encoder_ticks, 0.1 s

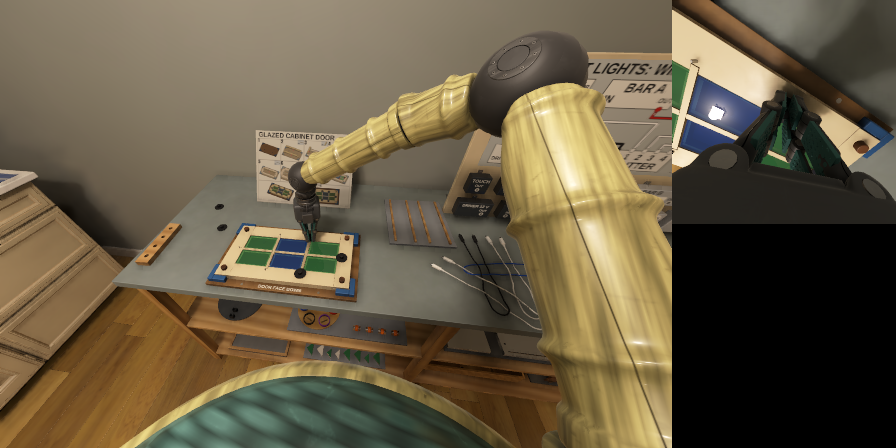R joints 120 -11 54 90 -53 -54 52, 627 292 53, 0 0 -100, 45 -89 0, 7. Torso joints 625. Base. Camera 129 26 619, 69 23 -68, 32 -95 0
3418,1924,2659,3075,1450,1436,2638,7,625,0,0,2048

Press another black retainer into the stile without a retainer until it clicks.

3417,1924,2658,3075,1449,1437,2638,28,625,0,0,2048
